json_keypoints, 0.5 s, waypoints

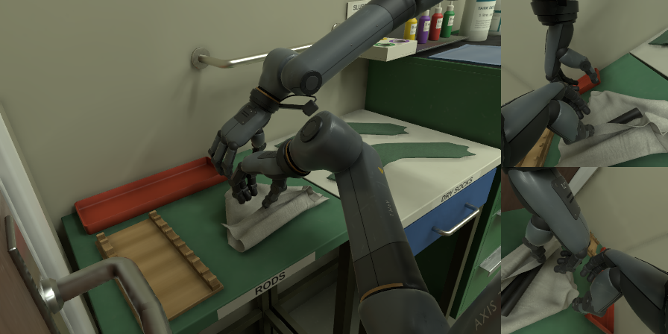R 620 68 73, 22 -4 -98, 16 99 -1, 44, tips 17 17 124, 26 77 124, 6 77 125, -15 77 121. L 545 90 44, 25 4 -97, -96 -13 -25, 20, tips 17 -29 124, 25 -65 124, 6 -65 124, -14 -65 121. Camera 125 480 425, 66 -58 -48, -69 -72 -7
{"right": {"points": [593.6, 72.4, 190.2, 614.6, 36.1, 73.3, 624.7, 99.0, 72.9], "thumb": [16.7, 16.9, 123.7], "index": [26.3, 76.9, 124.4], "middle": [5.6, 77.2, 124.6], "ring": [-15.3, 77.0, 120.8]}, "left": {"points": [515.3, 84.8, 160.7, 525.7, 87.5, 39.5, 564.2, 92.8, 49.5], "thumb": [17.0, -28.6, 123.6], "index": [25.2, -65.2, 124.4], "middle": [5.6, -65.4, 124.3], "ring": [-14.2, -65.3, 120.7]}}

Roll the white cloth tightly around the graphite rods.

{"right": {"points": [594.8, 71.5, 190.4, 614.7, 36.3, 73.1, 624.7, 98.7, 73.1], "thumb": [16.8, 16.6, 123.7], "index": [26.2, 76.9, 124.3], "middle": [5.6, 77.3, 124.6], "ring": [-15.3, 76.4, 120.8]}, "left": {"points": [505.0, 39.9, 161.0, 528.1, 43.3, 42.0, 561.5, 47.7, 53.9], "thumb": [17.0, -31.6, 123.1], "index": [25.1, -64.2, 124.4], "middle": [5.6, -64.3, 124.3], "ring": [-14.2, -61.8, 120.7]}}
